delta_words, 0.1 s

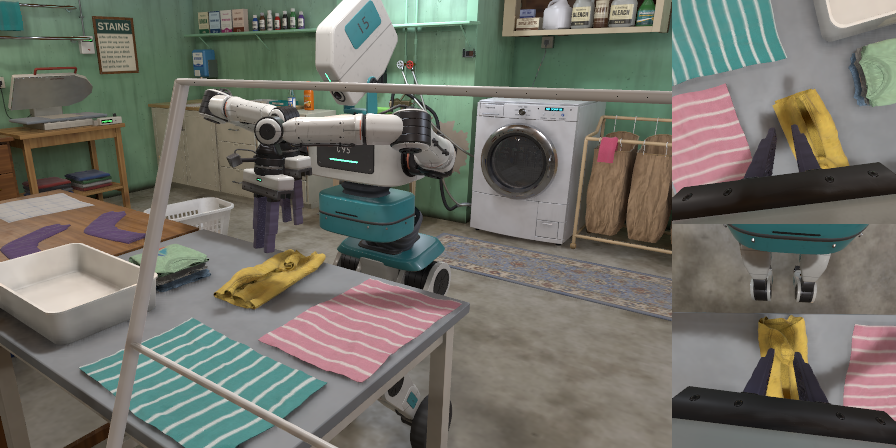R -120 415 1373, 4 100 -3, 70 -5 -71, 35. L -169 416 1171, -10 99 -7, -69 -2 72, 28. Base. Camera 553, 0 30 95, 100 1 0

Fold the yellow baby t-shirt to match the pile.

R left 1 near 1 tipaway 0 L near 1 tipaway 0 B500500500
